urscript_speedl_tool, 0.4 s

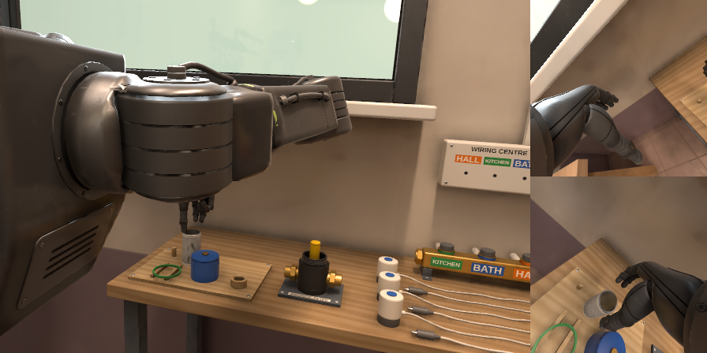R -149 289 850, 0 100 -1, 26 0 97, 62, tips 12 2 105, 20 77 105, 5 76 105, -8 34 55, -18 33 50. L -371 128 874, 0 100 0, -15 0 -99, 81, tips 13 10 103, 18 -89 104, 3 -90 105, -11 -90 102, -24 -88 86. Base. Camera 387, 1 20 98, 100 -5 0

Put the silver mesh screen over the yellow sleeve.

speedl(in_tool([0.000, 0.003, 0.067, -0.01, 0.01, 0.00]), a=5) # right
rq_move(89) # right
set_thumb([0.000, 0.010, 0.000]) # right
set_index([0.000, -0.013, 0.000]) # right
set_middle([0.000, -0.017, 0.000]) # right
set_ring([0.000, 0.000, 0.000]) # right
set_little([0.000, 0.000, 0.000]) # right
speedl(in_tool([0.000, 0.000, 0.000, 0.00, 0.00, 0.00]), a=5) # left
rq_move(0) # left
set_thumb([0.000, 0.000, 0.000]) # left
set_index([0.000, 0.000, 0.000]) # left
set_middle([0.000, 0.000, 0.000]) # left
set_ring([0.000, 0.000, 0.000]) # left
set_little([0.000, 0.000, 0.000]) # left
set_base([0.000, 0.000, 0.000])
